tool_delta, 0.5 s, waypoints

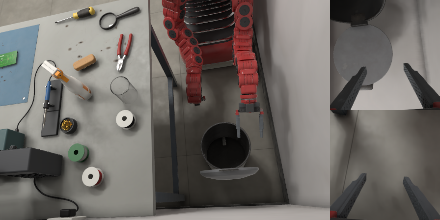R -154 1568 616, -3 96 28, 99 -1 13, 80. L 108 1101 256, -4 38 -93, 100 1 -4, 80. Camera 1635, -22 92 33, 97 23 0

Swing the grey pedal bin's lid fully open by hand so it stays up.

done
